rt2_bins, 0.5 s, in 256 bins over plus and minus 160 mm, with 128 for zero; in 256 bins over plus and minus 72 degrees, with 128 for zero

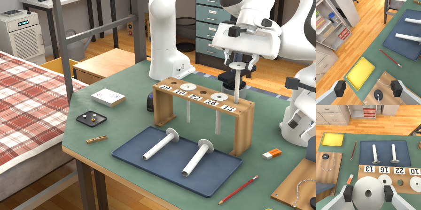R 277 238 992, 58 15 -80, 22 -97 -2, 54. L 401 530 946, 63 -31 -71, -64 -74 -23, 80. Camera 1183 961 1467, -56 -68 -47, -76 65 -3

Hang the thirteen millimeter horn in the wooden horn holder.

0 130 129 63 121 158 128 115 128 128 128 128 128 128 0
